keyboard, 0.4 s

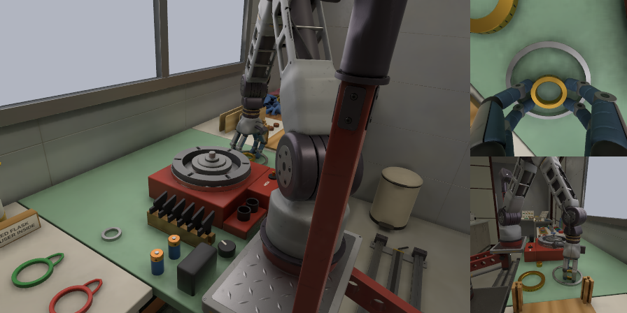R 75 471 1008, 0 100 1, -83 1 -55, 49, tips 18 -32 147, 18 33 146, -18 32 146, -18 -32 146. Base. Camera 486, 3 43 90, 100 -6 0

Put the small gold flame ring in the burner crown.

> r7 x18 thumb 0 13 -4 index 0 -19 -6 middle 0 -18 -6 ring 0 19 -6
